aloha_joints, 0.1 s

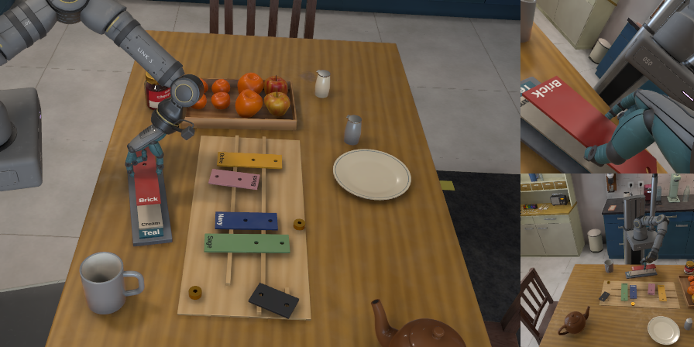R joints -34 66 -53 91 34 84 156, 395 -68 78, -1 -15 -99, -100 6 0, 31, tips 12 9 105, 12 68 105, 5 38 53. Torso joints 562. Base. Camera 308 -1205 1027, 23 73 -64, 96 -26 5
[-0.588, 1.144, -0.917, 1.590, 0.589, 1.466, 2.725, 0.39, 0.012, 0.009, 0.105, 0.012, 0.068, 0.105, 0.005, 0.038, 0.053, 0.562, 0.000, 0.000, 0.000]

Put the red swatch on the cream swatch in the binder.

[-0.575, 1.174, -0.898, 1.578, 0.605, 1.446, 2.728, 0.20, 0.014, 0.033, 0.100, 0.015, 0.045, 0.100, 0.005, 0.038, 0.053, 0.562, 0.000, 0.000, 0.000]
